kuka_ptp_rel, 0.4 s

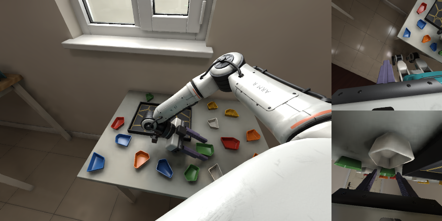R joints 86 22 -127 91 -76 109 18, 291 -298 22, -55 -67 -50, 77 -64 -1, 72. L joints -6 127 31 118 -47 90 -139, 326 297 321, 0 0 -100, 0 -100 0, 0. Torso joints 327. Base. Head -28 46. Camera 141 -38 517, 62 -33 -72, -47 -88 0

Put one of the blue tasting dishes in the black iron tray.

R: PTP_REL {A1 7.81, A2 10.76, A3 3.56, A4 14.69, A5 -2.82, A6 -6.02, A7 2.88}
L: PTP_REL {A1 0.01, A2 0.06, A3 0.06, A4 0.04, A5 0.05, A6 -0.01, A7 0.07}
L: GRIP(0.3)
